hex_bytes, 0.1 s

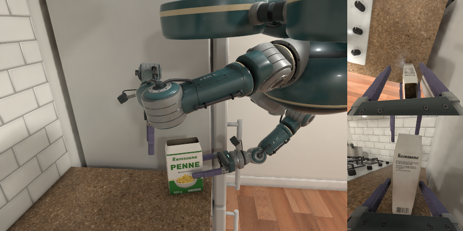R 37 472 682, -99 8 -11, -11 0 99, 80. L -100 350 651, -10 99 -2, -16 0 99, 80. Camera 555, -3 37 93, 100 7 0

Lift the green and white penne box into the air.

802805821800800800100800800800800800800000
